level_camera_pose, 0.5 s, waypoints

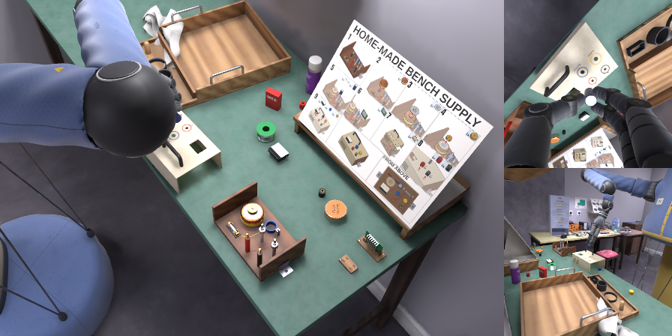R -205 982 896, 35 91 20, 13 -26 96, 9, tips 0 -15 176, 15 17 178, -15 16 178. Base. Camera 1159, 0 80 59, 100 0 0
R449746474535591520513474596009t500500500i500500500m500500500 B500500500

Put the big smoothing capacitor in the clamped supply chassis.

R480745444544589510561462569000t500509496i500491497m500493498
